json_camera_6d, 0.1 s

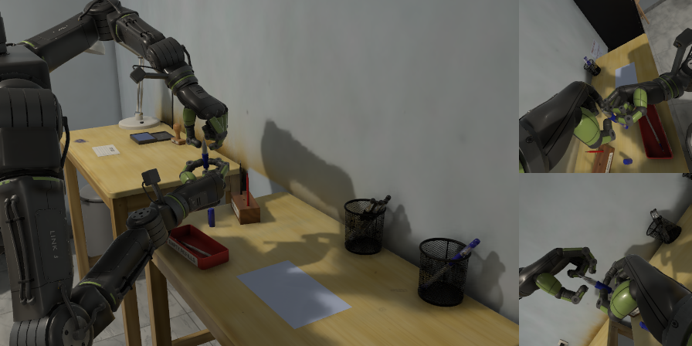R -111 -26 1185, -2 -59 81, 100 -4 0, 2, tips 19 33 107, 20 55 109, 6 45 63, -10 43 56, -22 42 51. L -113 -48 1170, 7 95 29, -80 -12 59, 13, tips 17 -28 106, 17 -67 108, 6 -44 74, -10 -40 66, -21 -39 59. Base. Camera 564, -2 -94 -33
{"right": {"position": [-0.111, -0.026, 1.185], "rotation": [-0.036, -0.808, -0.588, 0.999, -0.043, -0.003], "gripper": 0.002, "thumb": [0.019, 0.033, 0.107], "index": [0.020, 0.055, 0.109], "middle": [0.006, 0.045, 0.063], "ring": [-0.010, 0.043, 0.056], "little": [-0.022, 0.042, 0.051]}, "left": {"position": [-0.113, -0.048, 1.170], "rotation": [-0.597, 0.275, -0.753, -0.799, -0.124, 0.588], "gripper": 0.013, "thumb": [0.017, -0.028, 0.106], "index": [0.017, -0.067, 0.108], "middle": [0.006, -0.044, 0.074], "ring": [-0.010, -0.040, 0.066], "little": [-0.021, -0.039, 0.059]}, "base": [0.000, 0.000, 0.000]}

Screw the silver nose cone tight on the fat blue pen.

{"right": {"position": [-0.110, -0.025, 1.185], "rotation": [-0.075, -0.810, -0.582, 0.991, 0.004, -0.134], "gripper": 0.000, "thumb": [0.020, 0.041, 0.103], "index": [0.021, 0.046, 0.103], "middle": [0.006, 0.045, 0.063], "ring": [-0.010, 0.043, 0.056], "little": [-0.021, 0.042, 0.051]}, "left": {"position": [-0.113, -0.049, 1.171], "rotation": [-0.353, 0.314, -0.881, -0.932, -0.042, 0.359], "gripper": 0.012, "thumb": [0.017, -0.027, 0.106], "index": [0.017, -0.067, 0.108], "middle": [0.006, -0.043, 0.073], "ring": [-0.010, -0.040, 0.065], "little": [-0.021, -0.039, 0.059]}, "base": [0.000, 0.000, 0.000]}
